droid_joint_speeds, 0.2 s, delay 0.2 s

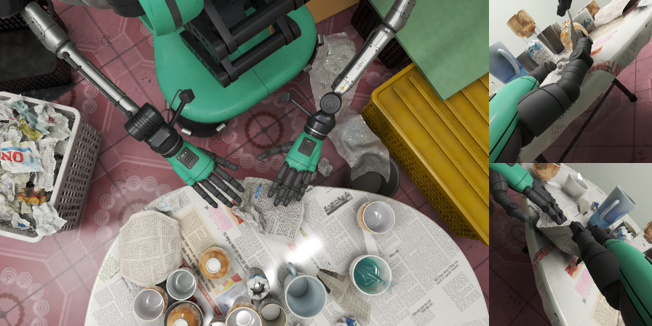R joints -37 33 14 130 37 -18 -9, 356 -289 459, 21 5 -98, 94 25 21, 29, tips 55 104 75, 27 143 97, 4 153 102, -18 145 97, -40 123 85. L joints 63 22 -94 81 -50 -9 95, 463 -131 382, 18 -40 -90, -42 80 -44, 48, tips 90 -86 56, 27 -144 96, 4 -153 102, -17 -143 100, -40 -123 85. Torso joints 36. Camera 495 -291 1375, -12 9 -99, 58 81 0

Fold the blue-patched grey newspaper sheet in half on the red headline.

[0.00, 0.00, 0.00, 0.00, 0.00, 0.00, 0.00, 0.69, 0.000, 0.000, 0.000, 0.000, 0.000, 0.000, 0.000, 0.000, 0.000, 0.000, 0.000, 0.000, 0.000, 0.000, 0.000, -0.04, -0.33, 0.18, -0.43, -0.18, 0.17, -0.03, 0.48, 0.005, 0.005, -0.001, 0.000, 0.000, 0.000, 0.000, 0.000, 0.000, 0.000, 0.000, 0.000, 0.000, 0.000, 0.000, 0.000]
